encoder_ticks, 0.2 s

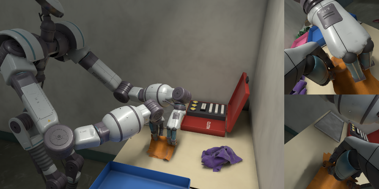R joints 67 26 -61 91 74 -66 -39, 665 62 66, 4 0 -100, 3 100 0, 1, tips 21 50 151, 30 70 153, 6 72 153. L joints 58 16 -27 76 63 -89 -61, 753 57 67, -1 -1 -100, -4 100 -1, 0, tips 22 -51 151, 29 -71 153, 6 -70 153. Torso joints 511. Base. Camera 974 -1063 802, -30 87 -38, 94 33 0
2811,2341,1350,3085,2885,1300,1606,1,21,50,151,30,70,153,6,72,153,2705,2224,1736,2911,2769,1038,1358,0,22,-51,151,29,-71,153,6,-70,153,511,0,0,2048

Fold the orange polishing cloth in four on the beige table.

2824,2343,1356,3101,2896,1278,1620,0,23,61,147,29,65,151,6,70,152,2713,2229,1740,2932,2776,1017,1379,0,23,-61,147,29,-63,151,6,-68,151,511,0,0,2048
